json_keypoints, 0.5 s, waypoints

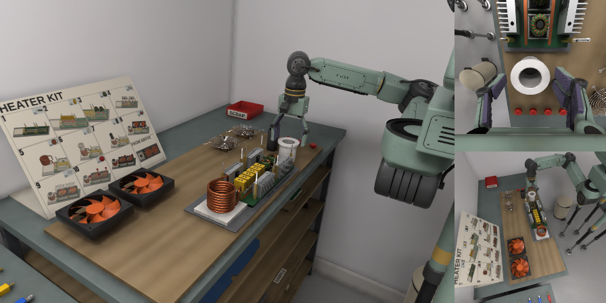R 598 -238 92, 0 0 -100, 100 3 0, 86. Base. Camera 203 724 514, 50 -75 -42, -82 -57 4
{"arm": {"points": [598.0, -237.8, 212.5, 544.6, -239.5, 92.6, 650.9, -236.0, 92.4]}, "base": [0.0, 0.0, 0.000]}

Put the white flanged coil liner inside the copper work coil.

{"arm": {"points": [597.9, -237.8, 212.5, 557.5, -239.0, 92.6, 637.8, -236.3, 92.4]}, "base": [-0.1, 0.0, 0.000]}
